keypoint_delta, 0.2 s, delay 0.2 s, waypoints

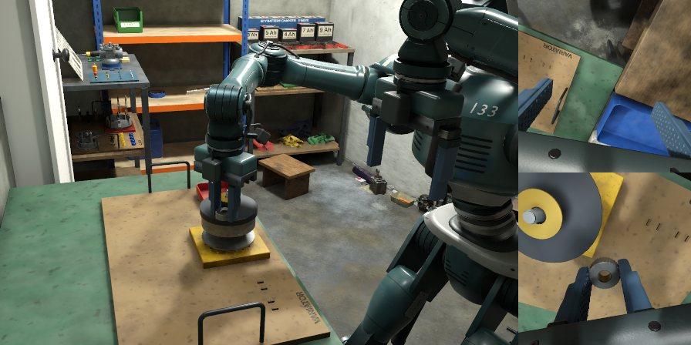R -49 454 836, -1 100 0, 80 0 -60, 31. L 207 274 628, 0 100 -1, 48 0 -88, 110. Base. Camera 599, 1 41 91, 100 -4 0

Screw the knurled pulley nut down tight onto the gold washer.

R503468582526500480478500520 L499500499501500502501499502 B500500500
